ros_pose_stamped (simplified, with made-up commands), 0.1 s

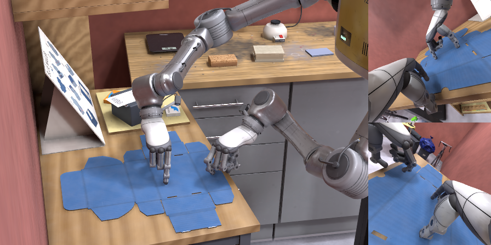R 677 -19 17, 1 0 -100, 4 100 0, 60, tips 10 0 134, 15 105 136, 7 47 79, -11 44 70. L 525 41 14, 23 8 -97, -91 -33 -24, 24, tips 15 -23 122, 17 -79 123, 7 -47 80, -11 -43 72. Base. Camera 985 1333 911, -23 -85 -47, -96 27 -1
right_pose: {position: {x: 0.6770, y: -0.0192, z: 0.0169}, orientation: {x: 0.019, y: 1.000, z: -0.001, w: 0.005}}
right_gripper: {position: 0.0598}
right_thumb: {thumb_x: 0.0103, thumb_y: -0.0002, thumb_z: 0.1340}
right_index: {index_x: 0.0146, index_y: 0.1046, index_z: 0.1360}
right_middle: {middle_x: 0.0068, middle_y: 0.0471, middle_z: 0.0785}
right_ring: {ring_x: -0.0108, ring_y: 0.0439, ring_z: 0.0696}
left_pose: {position: {x: 0.5248, y: 0.0413, z: 0.0143}, orientation: {x: -0.811, y: 0.572, z: -0.070, w: 0.101}}
left_gripper: {position: 0.0237}
left_thumb: {thumb_x: 0.0152, thumb_y: -0.0231, thumb_z: 0.1217}
left_index: {index_x: 0.0168, index_y: -0.0789, index_z: 0.1233}
left_middle: {middle_x: 0.0067, middle_y: -0.0471, middle_z: 0.0803}
left_ring: {ring_x: -0.0108, ring_y: -0.0435, ring_z: 0.0716}
base: {forward: 0.0000, left: 0.0000, turn_left: 0.000}

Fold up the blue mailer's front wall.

right_pose: {position: {x: 0.6740, y: -0.0229, z: -0.0018}, orientation: {x: 0.018, y: 1.000, z: 0.011, w: -0.002}}
right_gripper: {position: 0.0631}
right_thumb: {thumb_x: 0.0096, thumb_y: -0.0022, thumb_z: 0.1340}
right_index: {index_x: 0.0159, index_y: 0.1057, index_z: 0.1359}
right_middle: {middle_x: 0.0068, middle_y: 0.0471, middle_z: 0.0779}
right_ring: {ring_x: -0.0108, ring_y: 0.0439, ring_z: 0.0698}
left_pose: {position: {x: 0.5305, y: 0.0385, z: 0.0075}, orientation: {x: -0.806, y: 0.579, z: -0.071, w: 0.100}}
left_gripper: {position: 0.0238}
left_thumb: {thumb_x: 0.0152, thumb_y: -0.0229, thumb_z: 0.1218}
left_index: {index_x: 0.0169, index_y: -0.0793, index_z: 0.1232}
left_middle: {middle_x: 0.0067, middle_y: -0.0471, middle_z: 0.0808}
left_ring: {ring_x: -0.0103, ring_y: -0.0434, ring_z: 0.0716}
base: {forward: 0.0002, left: -0.0001, turn_left: 0.000}
